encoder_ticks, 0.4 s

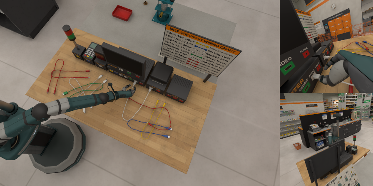R joints -48 66 55 -8 70, 610 667 919, 2 86 -50, 100 -1 1, 12, tips 15 28 125, 15 66 125, 6 43 74. Torso joints 570. Base. Camera 864 254 2088, -14 32 -94, 91 41 0
1502,2793,2678,1961,2846,12,15,28,125,15,66,125,6,43,74,570,0,0,2048

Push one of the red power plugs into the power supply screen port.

1511,2735,2756,1941,2846,13,15,27,125,15,65,125,6,44,73,570,0,0,2048
